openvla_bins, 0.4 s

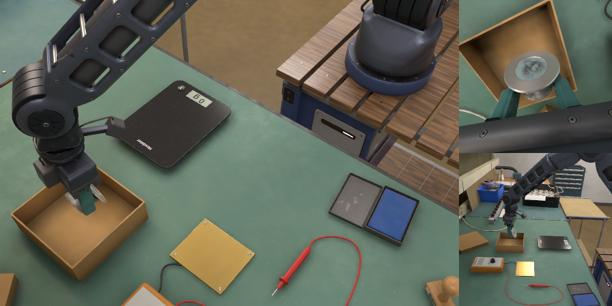R -253 74 823, -3 65 76, 67 58 -47, 45. Camera 1600, 0 -63 -77

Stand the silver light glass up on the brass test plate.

136 127 124 121 150 134 82
